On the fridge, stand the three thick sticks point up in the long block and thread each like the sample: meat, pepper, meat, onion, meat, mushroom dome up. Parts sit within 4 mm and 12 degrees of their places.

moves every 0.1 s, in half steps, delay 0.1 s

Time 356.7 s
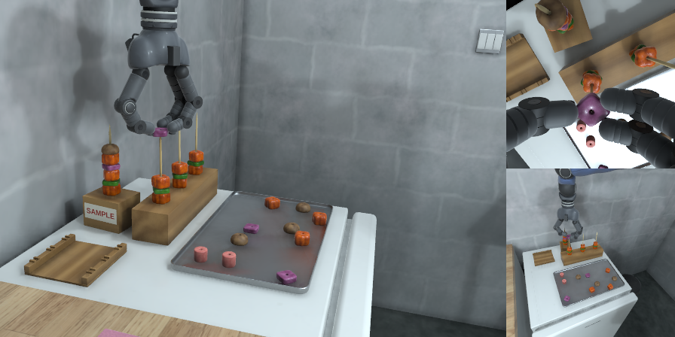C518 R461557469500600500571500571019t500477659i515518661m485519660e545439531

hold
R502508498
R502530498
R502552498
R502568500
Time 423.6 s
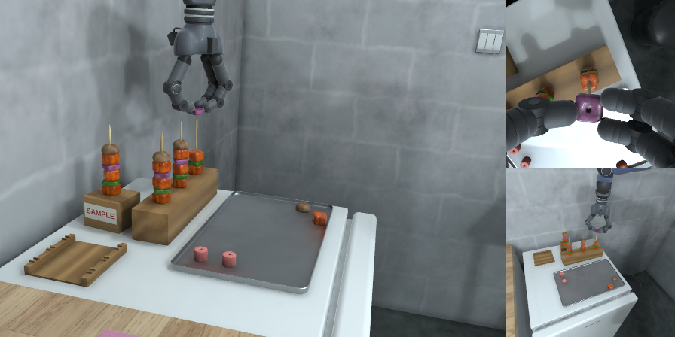C518 R473555513500600500568500573018t500477659i515518661m485518660e566433558

hold
hold
R502500496
R502516496
R502536496
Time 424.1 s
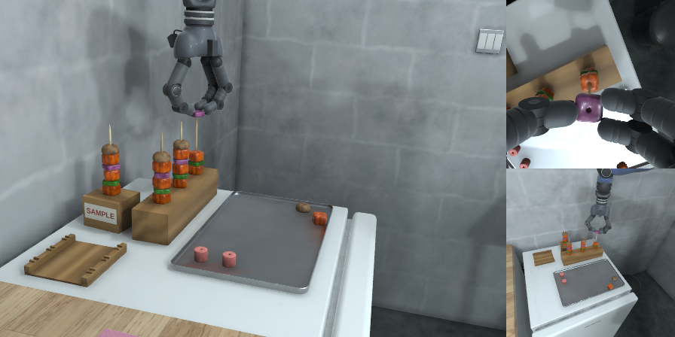C518 R473557513500600500568500573018t500477659i515518661m485518660e566434558

R502556498
R502568498
R502562496
R502546496
R502522496
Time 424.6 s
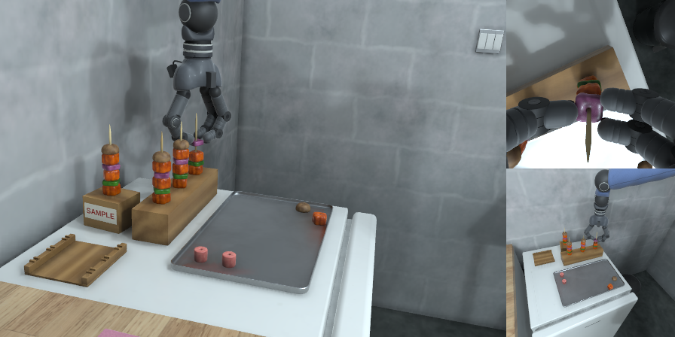C518 R473573513501600500568499573018t500477659i515518661m485518660e562443559

R504504496
hold
hold
hold
hold
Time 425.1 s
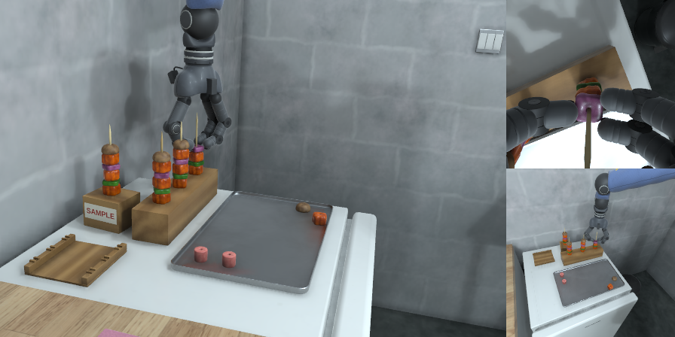C518 R473575513500600500568500573018t500477659i515518661m485518660e562445559

hold
R502496498t500505498i500495498
Rt500502499i500498499m500499499e499518508
R502494498t500499500i500501500m500501500e499526512
R502492498t500498500i500502500m500502500e499522510
R502478498t500496500i500504500m500504500
